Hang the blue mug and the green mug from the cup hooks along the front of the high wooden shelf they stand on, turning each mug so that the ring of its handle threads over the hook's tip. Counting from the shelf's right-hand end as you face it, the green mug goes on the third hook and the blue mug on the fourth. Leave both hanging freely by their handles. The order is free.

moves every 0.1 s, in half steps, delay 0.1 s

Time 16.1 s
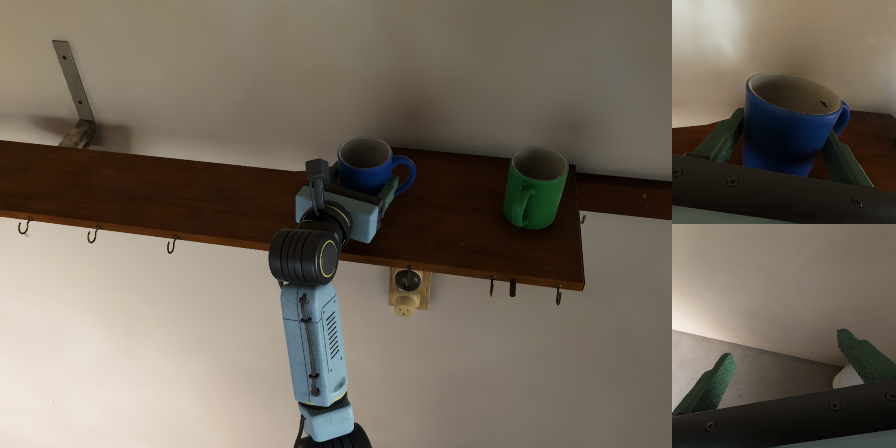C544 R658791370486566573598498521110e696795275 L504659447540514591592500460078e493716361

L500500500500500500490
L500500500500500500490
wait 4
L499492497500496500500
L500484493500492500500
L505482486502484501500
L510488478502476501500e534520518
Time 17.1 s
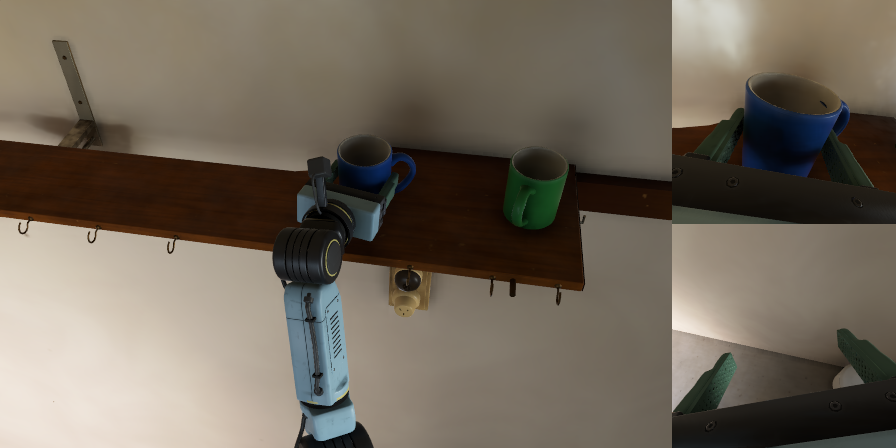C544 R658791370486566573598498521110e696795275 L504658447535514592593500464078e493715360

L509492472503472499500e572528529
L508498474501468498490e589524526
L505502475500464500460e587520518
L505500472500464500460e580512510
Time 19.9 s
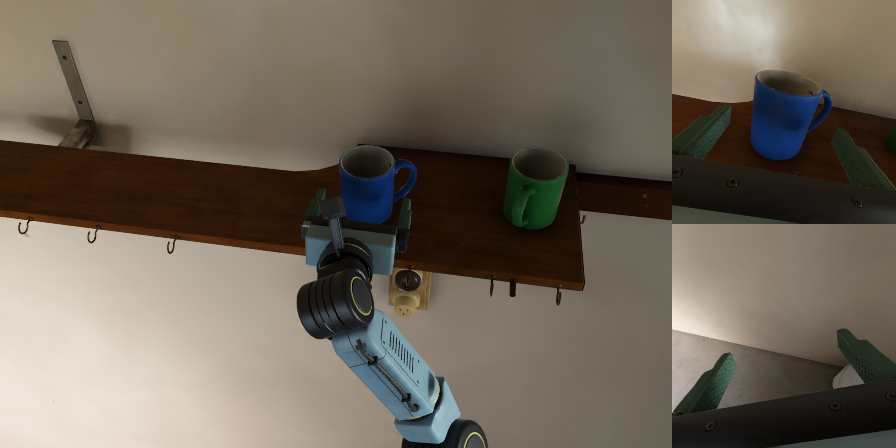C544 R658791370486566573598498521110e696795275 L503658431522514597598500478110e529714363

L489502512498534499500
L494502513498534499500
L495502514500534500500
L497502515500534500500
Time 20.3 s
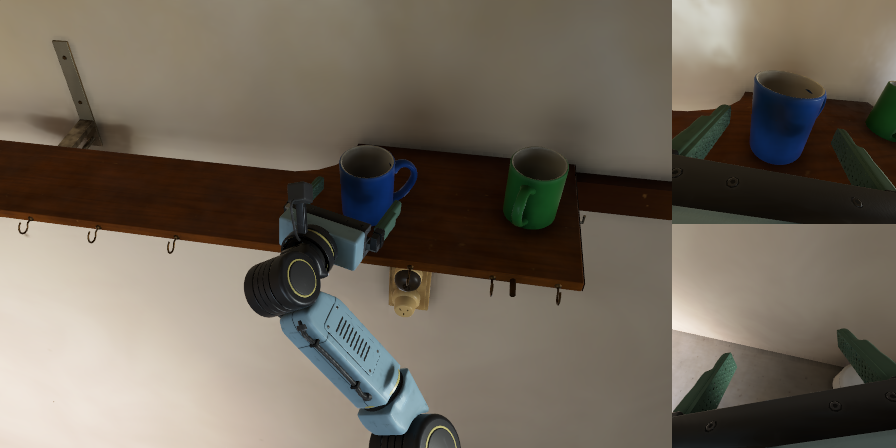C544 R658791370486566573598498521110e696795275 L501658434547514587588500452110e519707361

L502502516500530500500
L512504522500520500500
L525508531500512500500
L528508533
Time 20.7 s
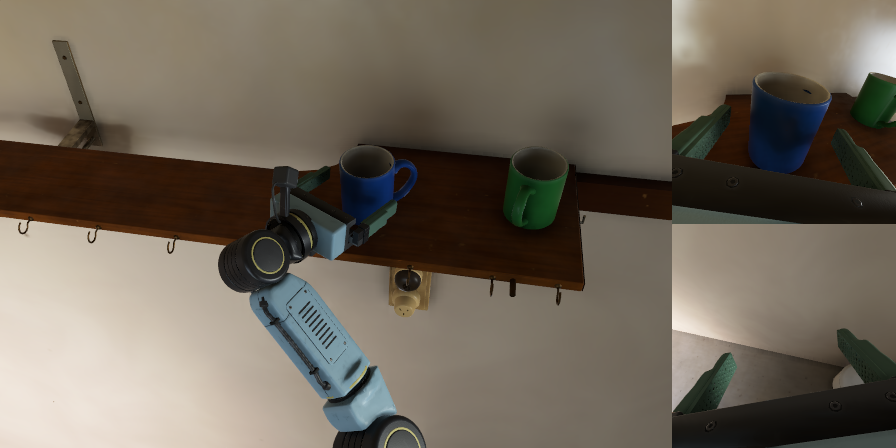C544 R658791370486566573598498521110e696795275 L504659439564514575576500435110e506702357

L524504528
L512502515
L502500504
hold
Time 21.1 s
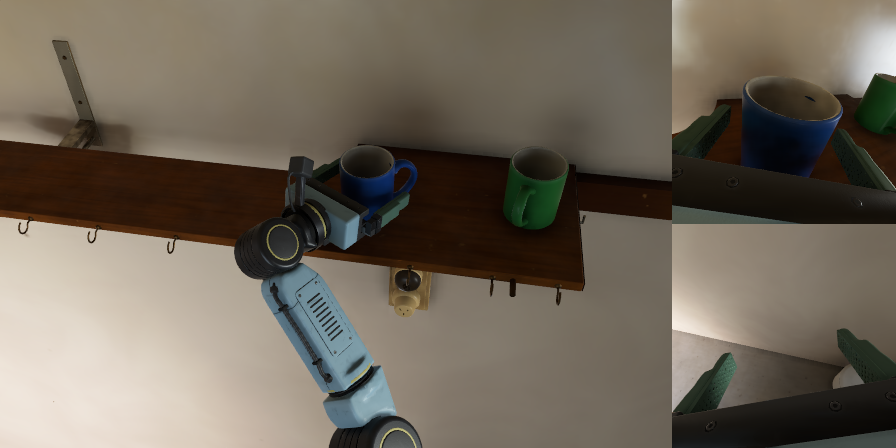C544 R658791370486566573598498521110e696795275 L507659443564513575576500435110e505701356

L500500500500500500460
L502500501500500500460
L500500500500500500460
L500500500500500500460
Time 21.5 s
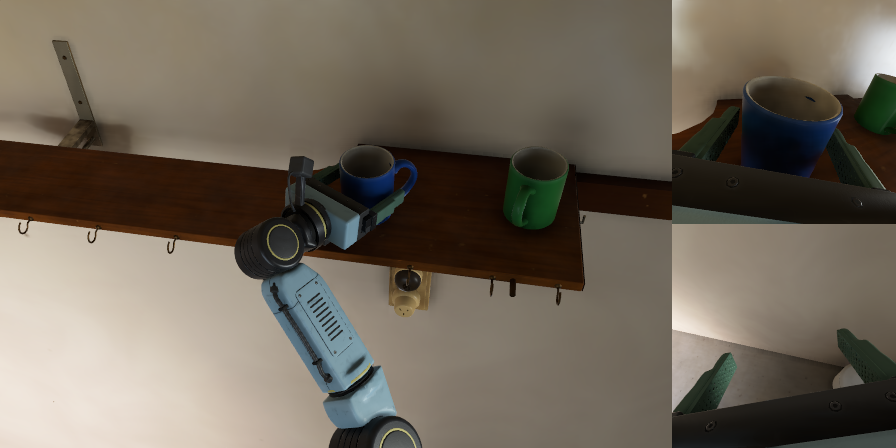C544 R658791370486566573598498521110e696795275 L507659443564513575576500435086e505701356

L500500500500500500460
L500500500500500500490
L501500498500500500490
L502494494500500500490
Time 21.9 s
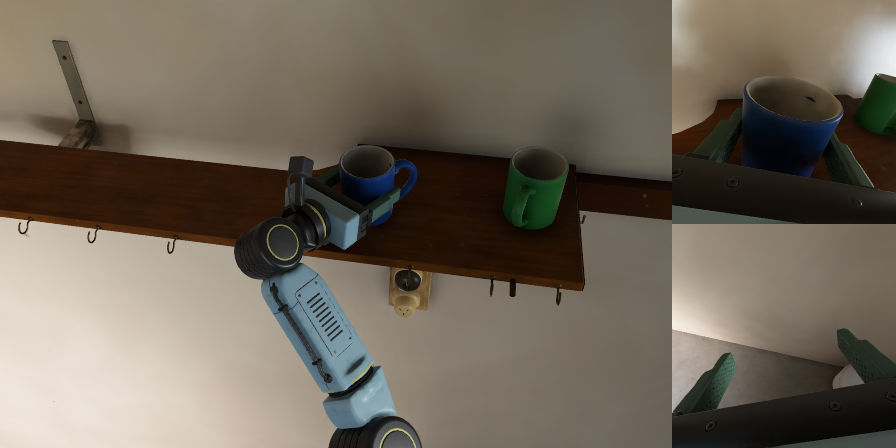C544 R658791370486566573598498521110e696795275 L507659443564513575576500435078e505701356

L506486487
L506476480500500500500
L508472477
L507474478
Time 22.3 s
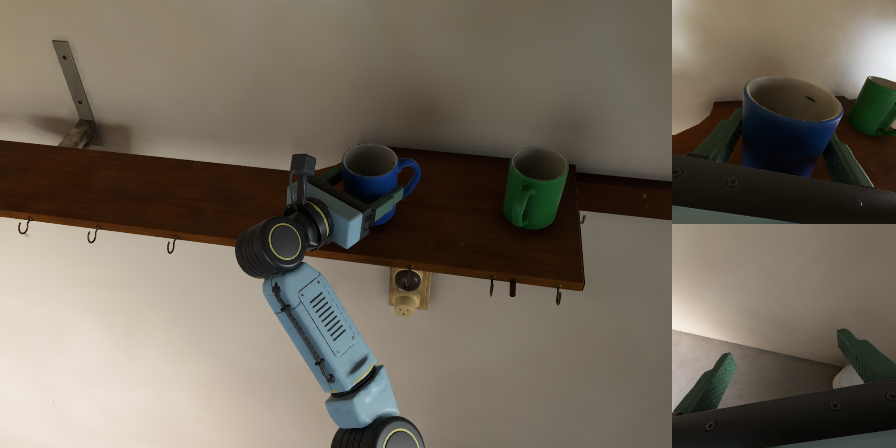C544 R658791370486566573598498521110e696795275 L508656440564514575576500435078e506700356

L506480484
L503490492
hold
hold
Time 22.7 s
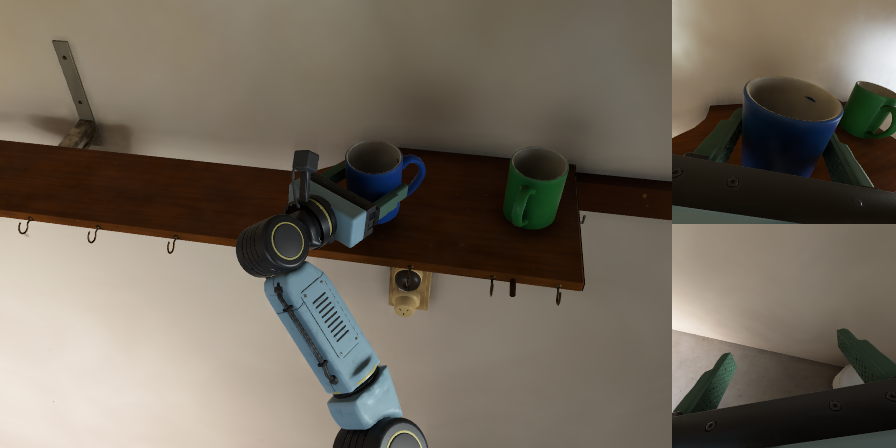C544 R658791370486566573598498521110e696795275 L509653437564514575576500435078e507698354

L497496498502498504500
L492496494505496511500
L482494490509494516500
L477494487510490521500
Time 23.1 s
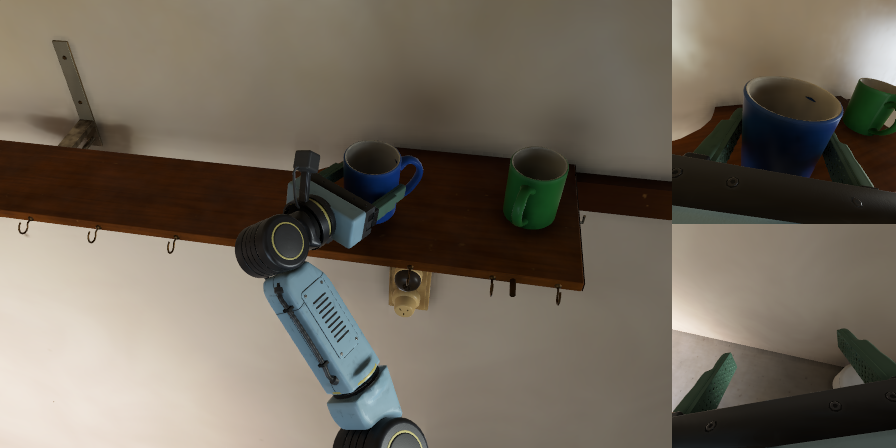C544 R658791370486566573598498521110e696795275 L508653437562516577577506437078e507698354

L470492484511488529500
L465492481514486536500
L460492478515484539500
L460492478515484542500
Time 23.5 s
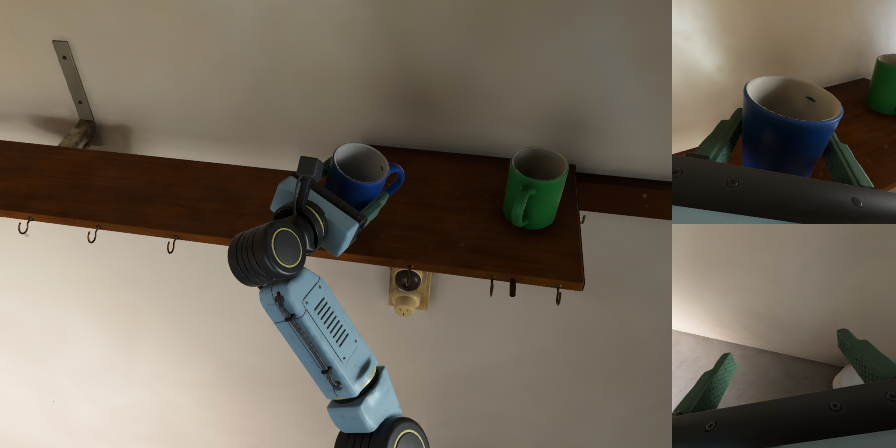C544 R658791370486566573598498521110e696795275 L499651432547522585578534448078e508698354

L459494479514484543500
L456496480513484545500
L456496480513484545500
L457496478514484543500
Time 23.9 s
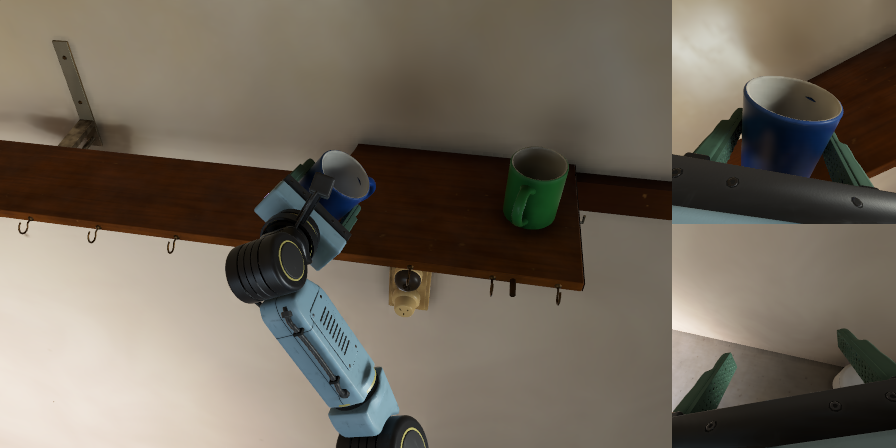C544 R658791370486566573598498521110e696795275 L491651429530525592569561460078e508699355

L459498479513484545500
L459498479511486544500
L459500479511486544500
L457500481513484545500
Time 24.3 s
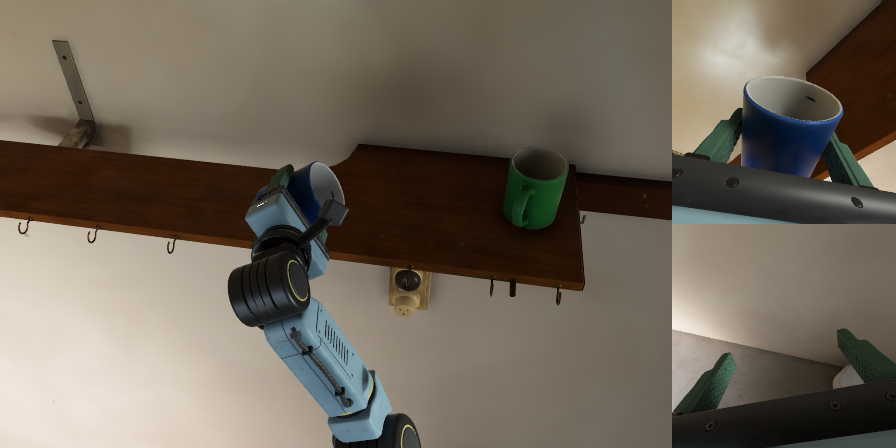C544 R658791370486566573598498521110e696795275 L481650424511523597547584474078e507703358

L457502481513484545500
L459502479511484544500
L459504479511484544500
L459504482513484545500
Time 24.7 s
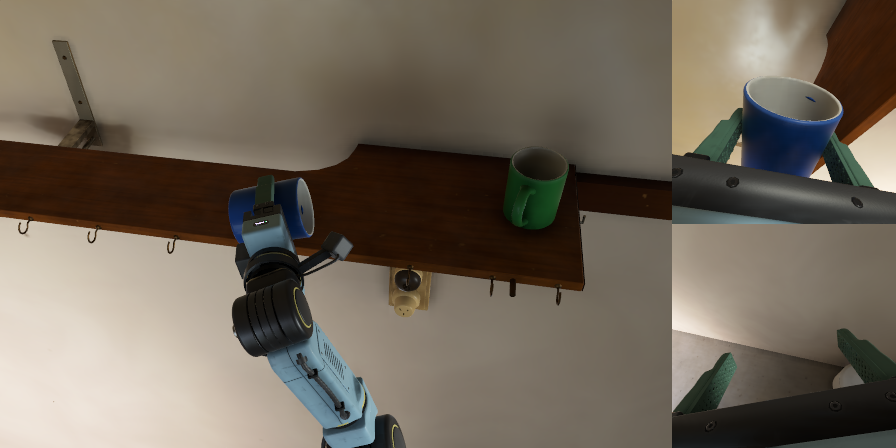C544 R658791370486566573598498521110e696795275 L471651419492514599518598487078e503711361

L461506483513484545500
L462508484511484544500
L465510484511482544500e461560508
L467512485511482544500
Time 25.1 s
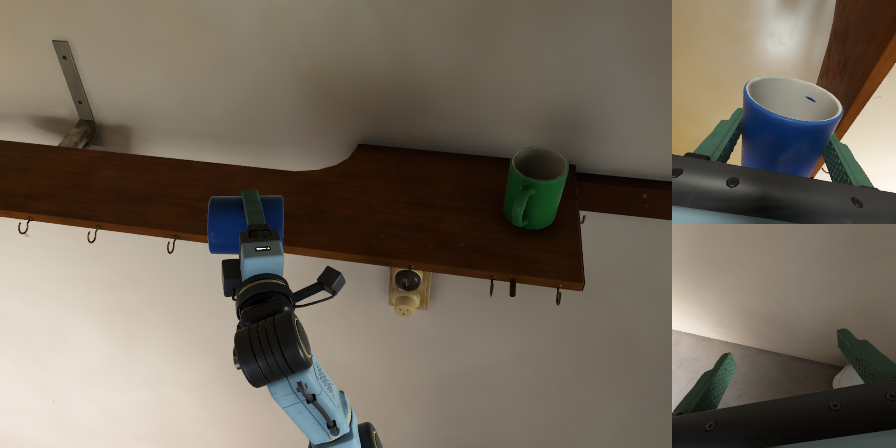C544 R658791370486566573598498521110e696795275 L462653415477500597484599497078e497722365

L468514486510482543500
L469516489508480542500
L472516491507480543500
L475516490507480543500
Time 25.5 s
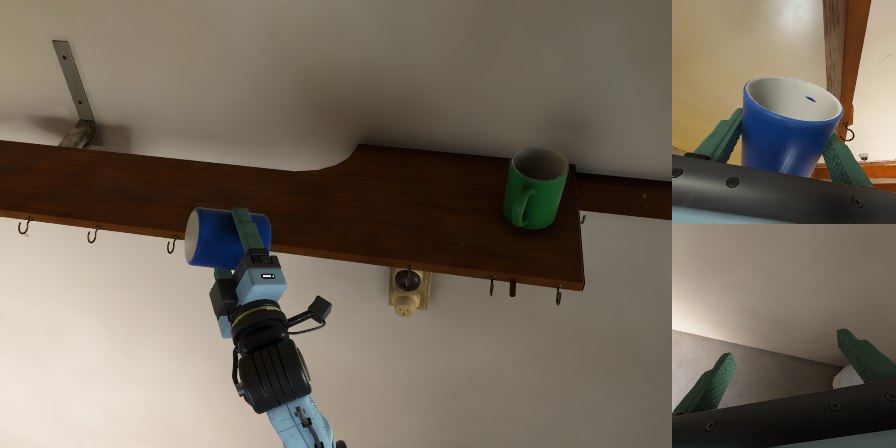C544 R658791370486566573598498521110e696795275 L455656412465483592452588498078e489737365

L476518493507480543500
L477520494507478543500
L479522495507478543500
L481522497507480543500
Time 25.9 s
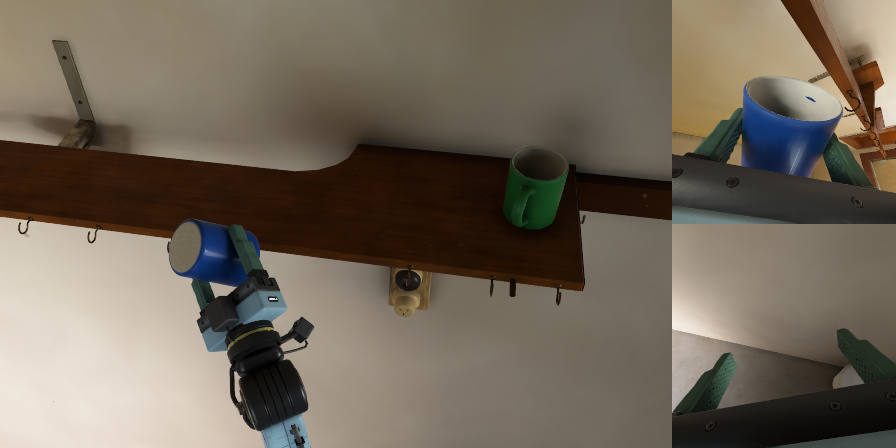C544 R658791370486566573598498521110e696795275 L450660410459465584426567492078e480751361

L481520497505478542500
L482518495505478542500
L486518495506478545500
L486518495507478543500
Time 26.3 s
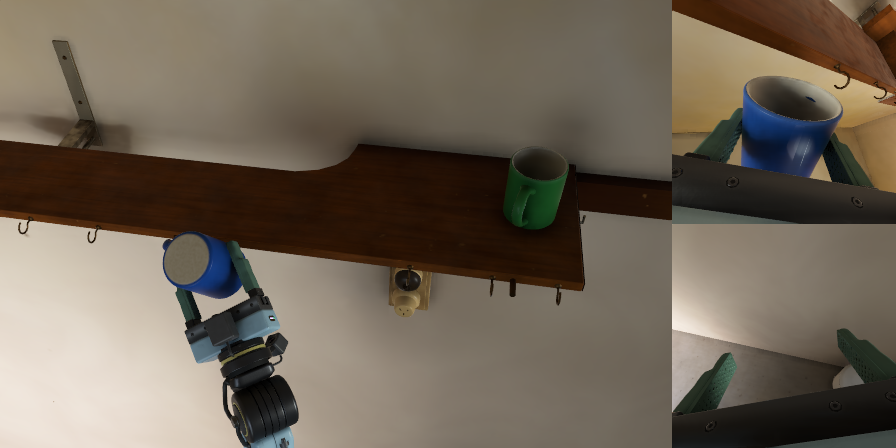C544 R658791370486566573598498521110e696795275 L446664409460448576410540480078e471764353

L488518497505480542500
L488516497505480542500
L487516494507478543500
L489516495506478545500
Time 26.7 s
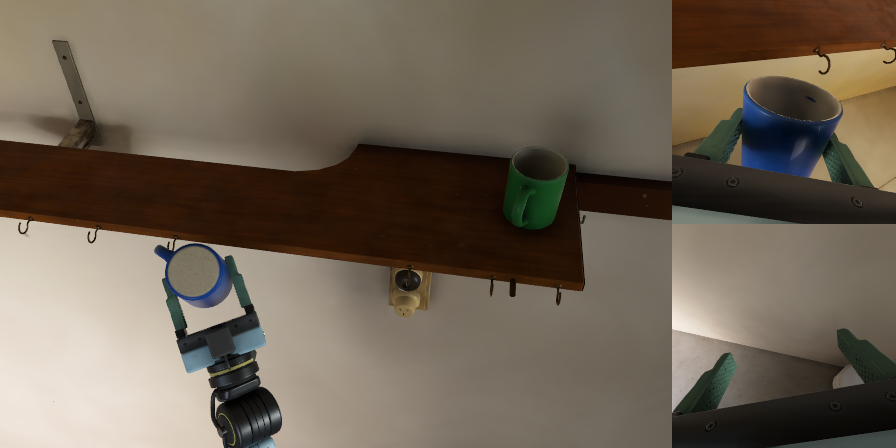C544 R658791370486566573598498521110e696795275 L443668408469433567406509466078e463773343

L491516496504478544500
L489516495505480542500
L489518498504480544500
L488518499504478544500
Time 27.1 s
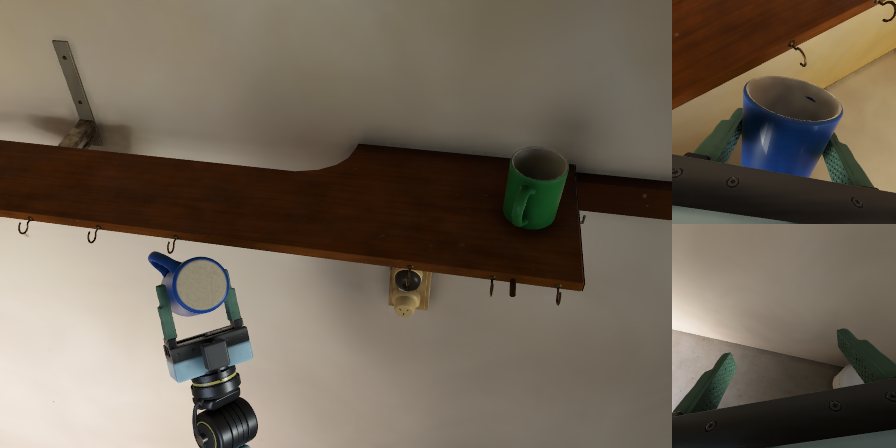C544 R658791370486566573598498521110e696795275 L441671407483422561415480451078e457776334

L487520501504478544500
L489522505503480543500
L491524506501480544500
L494526508501480544500
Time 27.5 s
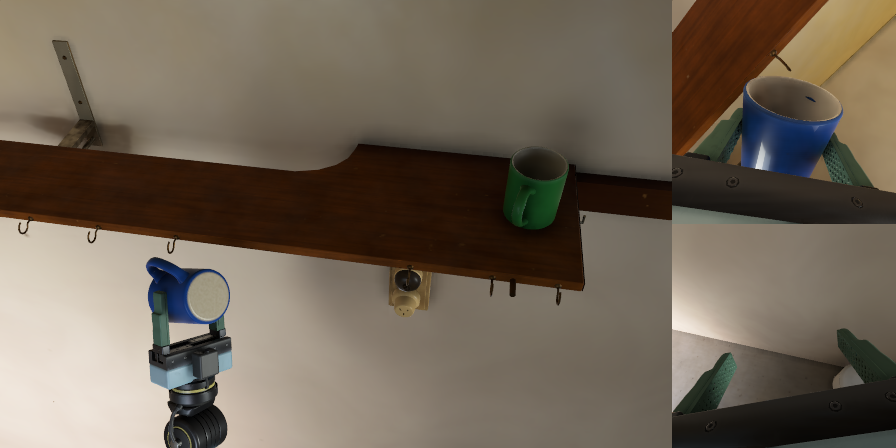C544 R658791370486566573598498521110e696795275 L439676408501418558436455438078e453776328

L493526510501480544500
L495526511500482543500
L497524512501484542500
L497524512500484539500
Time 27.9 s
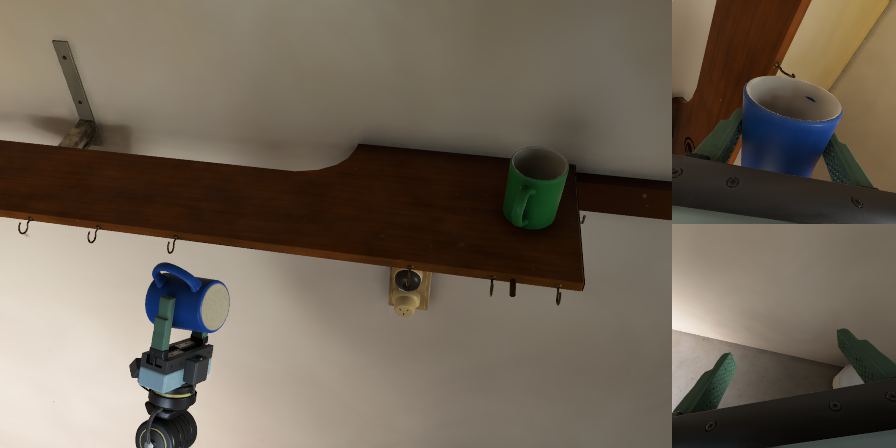C544 R658791370486566573598498521110e696795275 L438682410521422559465438430078e450774325

L499518509501486534500
L502514508501490527500
L501508506502492518500
L501506503501496513500
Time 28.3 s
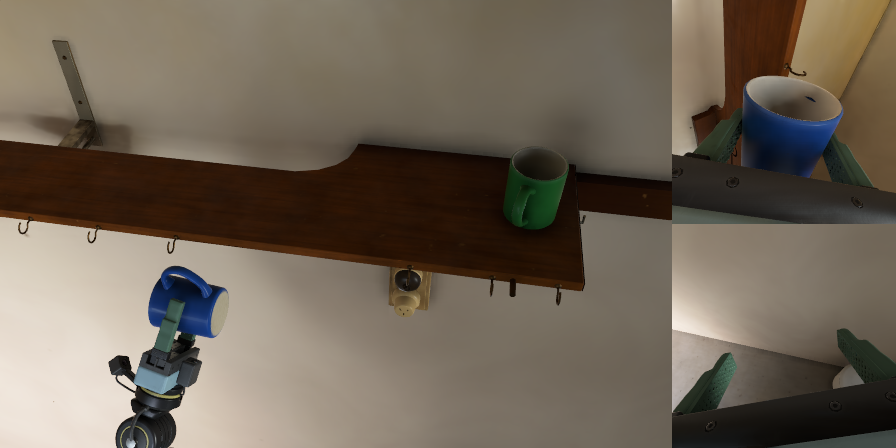C544 R658791370486566573598498521110e696795275 L437686412533428561488433427078e448770325

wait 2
L500498500
hold
L499496502500498500500
L493492507
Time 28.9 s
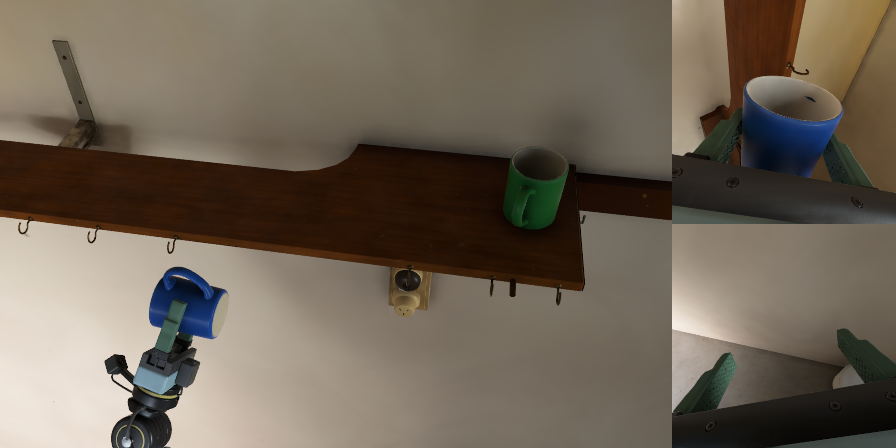C544 R658791370486566573598498521110e696795275 L437687413535429561491432427078e448768325

L485486512
L478478519503498499500
L473474523504498501500
L479480524503498499500
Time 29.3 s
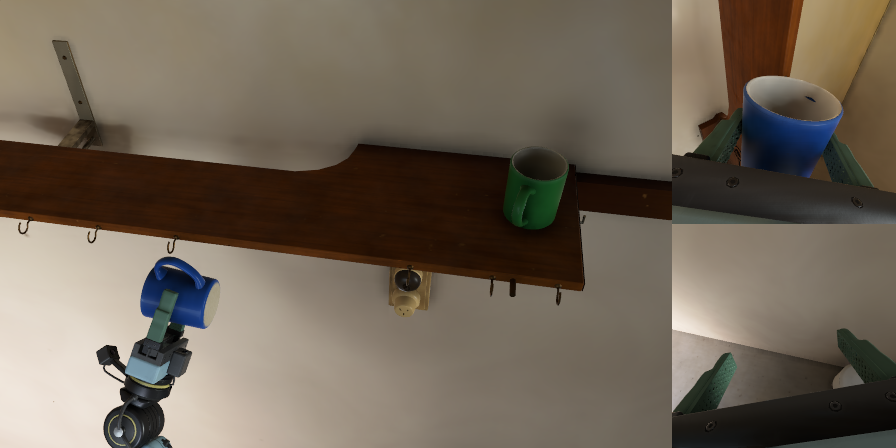C544 R658791370486566573598498521110e696795275 L433684416535429561492433426078e448764328

L489486524
L499492523500498500500
L503496521
L505498521
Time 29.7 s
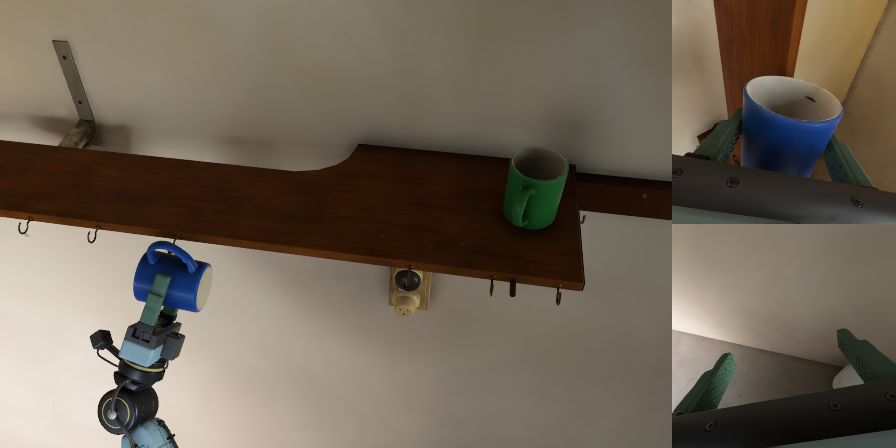C544 R658791370486566573598498521110e696795275 L431682421534428561493434425078e451758334

L507498519
L507498519
L505498518
L505498513
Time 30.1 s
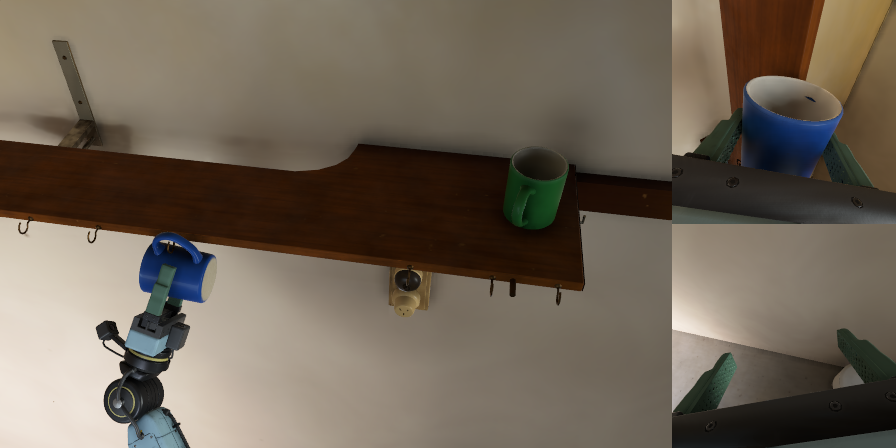C544 R658791370486566573598498521110e696795275 L431682426534428561493434426078e453755338

L507498512
L506502509
L502506504
L499510502
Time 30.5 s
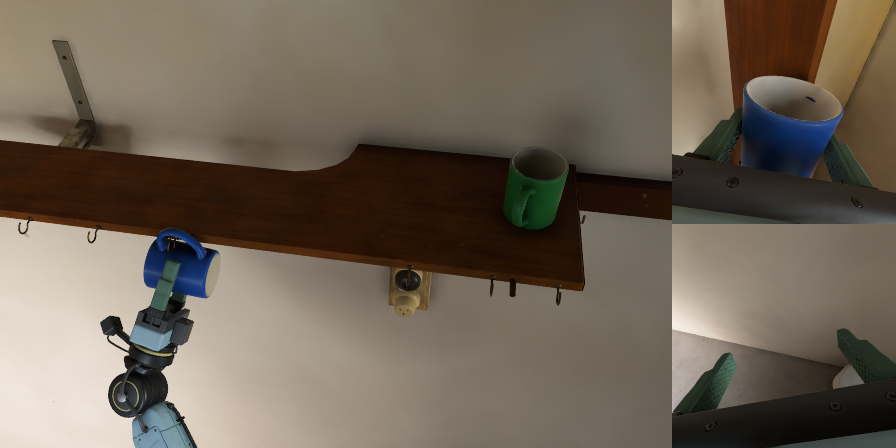C544 R658791370486566573598498521110e696795275 L432683428534428561493434426078e455755341

L498510499503500499500
L499510497
L501508496
L501504491
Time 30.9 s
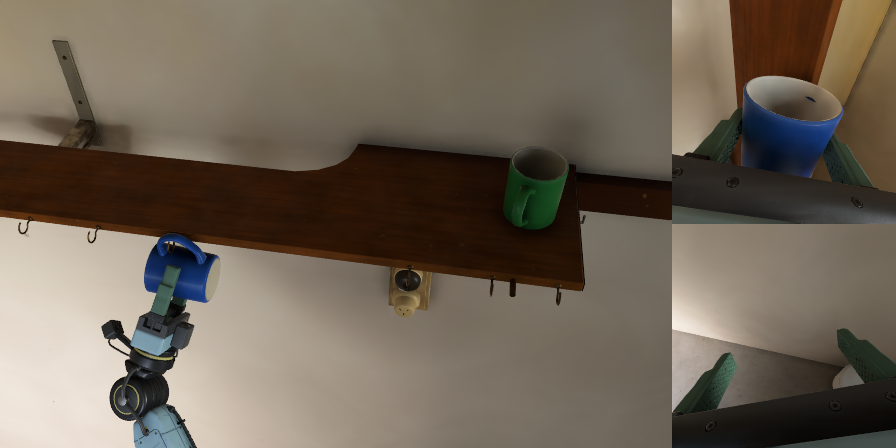C544 R658791370486566573598498521110e696795275 L432686428534428560493434425078e455756341

L498502489
L497502491
L498504492503502499500
L500502493
